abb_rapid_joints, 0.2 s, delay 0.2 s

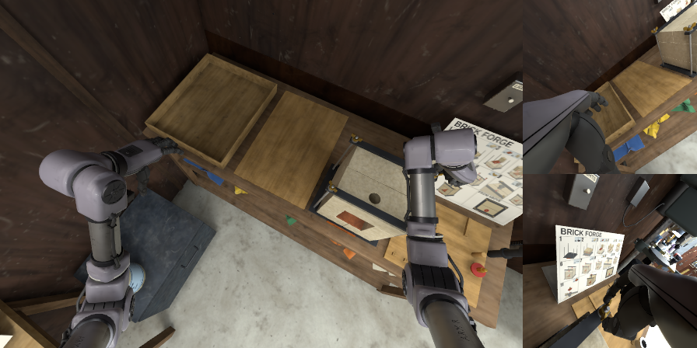R joints 19 25 88 -14 -104 81, 471 -538 288, 0 0 -100, -5 -100 0, 9, tips 9 30 124, 22 64 126, 5 44 69, -11 40 61, -27 38 55. L joints 9 20 131 36 -100 -8, 451 271 361, 0 0 -100, -86 50 0, 96, tips 15 25 117, 27 -118 116, 5 -119 117, -17 -119 114, -42 -113 95. Torso joints 786. Base. Head 0 68. Camera 216 0 934, 37 0 -93, 0 -100 0
T_ROB_R: MoveAbsJ [18.9,24.7,87.7,-13.9,-104.4,81.5], vmax, fine, tool0;
T_ROB_R: g_MoveTo 8.9;
T_ROB_R: Set_thumb [8.8,30.3,123.7];
T_ROB_R: Set_index [22.0,64.4,125.7];
T_ROB_R: Set_middle [5.0,44.0,69.2];
T_ROB_R: Set_ring [-11.4,40.4,61.5];
T_ROB_R: Set_little [-27.3,38.5,55.4];
T_ROB_L: MoveAbsJ [8.8,19.9,131.4,35.9,-100.3,-7.8], vmax, fine, tool0;
T_ROB_L: g_MoveTo 96.0;
T_ROB_L: Set_thumb [15.0,25.4,116.9];
T_ROB_L: Set_index [27.4,-118.2,116.3];
T_ROB_L: Set_middle [5.0,-119.1,117.0];
T_ROB_L: Set_ring [-17.5,-119.5,113.8];
T_ROB_L: Set_little [-42.1,-112.8,95.4];
Set_torso [786.3];
Set_base [0.0,0.0,0.0];
Set_head [-0.1,68.5];

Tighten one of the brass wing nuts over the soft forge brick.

T_ROB_R: MoveAbsJ [18.9,24.7,87.6,-14.0,-104.4,81.5], vmax, fine, tool0;
T_ROB_R: g_MoveTo 6.3;
T_ROB_R: Set_thumb [14.8,31.3,123.8];
T_ROB_R: Set_index [22.0,61.4,124.7];
T_ROB_R: Set_middle [5.0,43.0,70.9];
T_ROB_R: Set_ring [-11.5,40.1,63.5];
T_ROB_R: Set_little [-27.3,38.5,55.8];
T_ROB_L: Set_thumb [14.9,25.0,117.3];
T_ROB_L: Set_index [27.6,-119.0,115.5];
T_ROB_L: Set_middle [5.0,-119.8,117.7];
T_ROB_L: Set_ring [-17.4,-119.5,113.8];
T_ROB_L: Set_little [-42.1,-114.4,94.0];
